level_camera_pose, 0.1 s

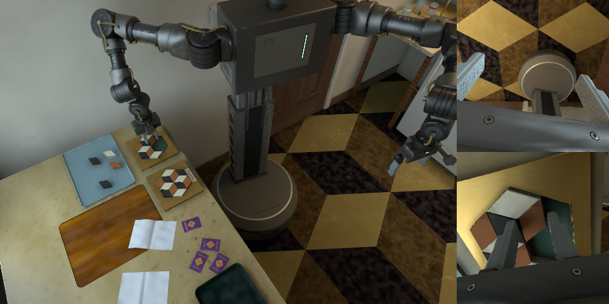R -359 1074 890, 0 100 0, 85 0 53, 35. L 580 902 611, 0 100 0, -94 0 -34, 110. Base. Camera 1108, -2 80 60, 100 2 0
R410769473500600500585500553035 L645726403500600500406500466110 B500500500

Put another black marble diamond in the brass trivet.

R410767473500600500585500553040
